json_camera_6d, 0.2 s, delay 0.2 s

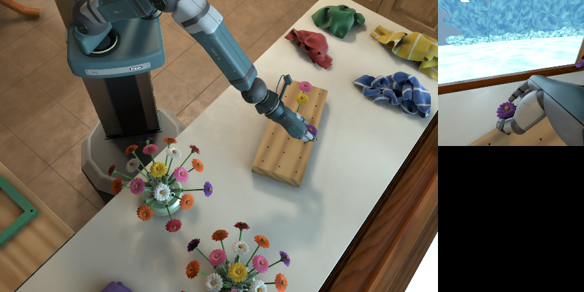R 284 -49 1234, 64 13 76, 37 81 -45, 29, tips 15 16 124, 15 76 126, 7 44 74. Base. Camera 1177, 3 -50 -87
{"arm": {"position": [0.284, -0.049, 1.234], "rotation": [0.677, -0.566, -0.470, 0.366, 0.813, -0.452], "gripper": 0.029, "thumb": [0.015, 0.016, 0.124], "index": [0.015, 0.076, 0.126], "middle": [0.007, 0.044, 0.074]}, "base": [0.000, 0.000, 0.000]}

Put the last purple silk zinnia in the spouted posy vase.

{"arm": {"position": [0.284, -0.049, 1.233], "rotation": [0.677, -0.566, -0.470, 0.366, 0.814, -0.452], "gripper": 0.011, "thumb": [0.015, 0.021, 0.124], "index": [0.015, 0.069, 0.125], "middle": [0.007, 0.044, 0.072]}, "base": [0.000, 0.000, 0.000]}
